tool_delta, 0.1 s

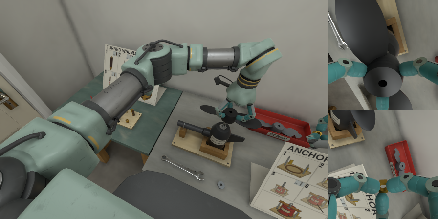R 426 354 223, 2 78 62, 93 -24 27, 11, tips 0 -14 132, 13 6 132, -12 5 132. L 251 437 364, 0 100 0, 23 0 97, 47, tips 0 31 137, 28 -16 135, -26 -16 134. Base. Head 25 48. Camera 697, 0 75 67, 100 0 0

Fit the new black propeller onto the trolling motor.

R500500500500500500489t500503498i495496496m507499496 L500500505500500500485t500489495i487508494m512508494 B500500500 E500500
